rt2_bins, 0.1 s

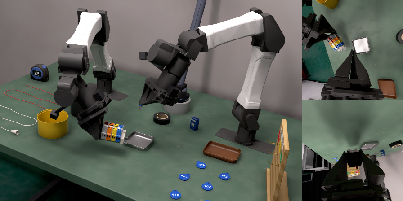R 420 -57 64, -30 55 -78, -90 -43 4, 41. L 295 20 148, 27 -36 -90, -85 34 -39, 3. Camera 1333 637 740, -78 -44 -44, -52 85 8

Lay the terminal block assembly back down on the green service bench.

0 131 127 120 133 128 133 148 126 127 115 135 123 126 255
